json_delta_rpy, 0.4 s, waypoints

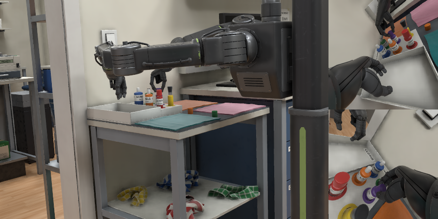R 610 -21 899, 2 1 -100, 94 35 2, 14, tips 12 26 105, 20 52 105, 5 52 105, -8 36 47, -18 35 43. L 618 187 898, 0 0 -100, -53 85 0, 35, tips 13 -15 104, 20 -63 105, 5 -63 105, -8 -34 55, -18 -33 50. Base. Camera -671 1260 1095, 69 -71 -15, -72 -69 -5

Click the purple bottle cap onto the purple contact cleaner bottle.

{"right": {"position": {"x": -0.7, "y": -0.4, "z": 2.7}, "rotation": {"roll": 0.0, "pitch": -0.1, "yaw": 0.0}, "grip": 0.01, "thumb": {"thumb_x": 0.0, "thumb_y": 10.0, "thumb_z": -3.0}, "index": {"index_x": -1.0, "index_y": -4.0, "index_z": -1.0}, "middle": {"middle_x": 0.0, "middle_y": -7.0, "middle_z": -3.1}, "ring": {"ring_x": -0.1, "ring_y": -0.8, "ring_z": 0.7}, "little": {"little_x": -0.3, "little_y": 0.0, "little_z": 0.4}}, "left": {"position": {"x": -0.2, "y": 0.0, "z": 0.2}, "thumb": {"thumb_x": 0.0, "thumb_y": 0.5, "thumb_z": 0.0}, "index": {"index_x": 0.0, "index_y": 0.6, "index_z": 0.0}, "middle": {"middle_x": 0.0, "middle_y": -0.1, "middle_z": 0.0}, "ring": {"ring_x": -0.1, "ring_y": 0.0, "ring_z": 0.1}, "little": {"little_x": 0.6, "little_y": -0.1, "little_z": -0.7}}}
